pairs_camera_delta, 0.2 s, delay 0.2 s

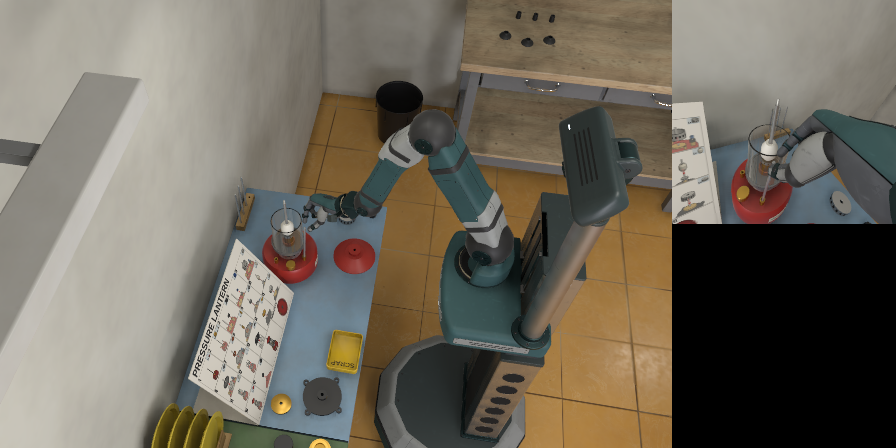R -79 -1 1847, -46 67 58, -50 -74 45, 5, tips 15 32 125, 15 62 125, 6 43 74. Base. Camera 1763, 0 -58 -81

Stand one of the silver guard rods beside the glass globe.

position x=+8 y=+0 z=-1 rotation rx=+0.0 ry=+0.2 rz=+0.4 grip=-1 thumb thumb_x=+0 thumb_y=+0 thumb_z=+0 index index_x=+0 index_y=+0 index_z=+0 middle middle_x=+0 middle_y=+0 middle_z=+0 | base forward=+0 left=+0 turn_left=+0.0
